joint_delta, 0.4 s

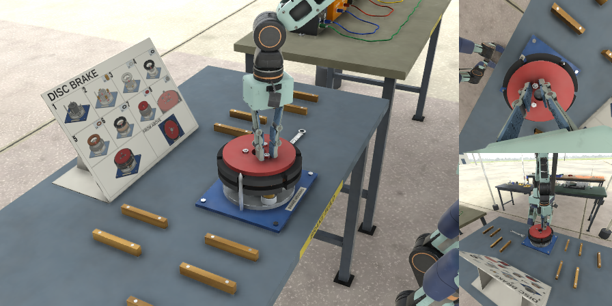R joints -32 37 -4 92 3 50 -112, 500 264 139, 0 1 -100, 66 75 1, 21. Torso joints 395. Base. Camera 102 1173 758, 40 -74 -53, -89 -46 -3

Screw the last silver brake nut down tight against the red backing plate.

R500499499501501500500489 B500500500
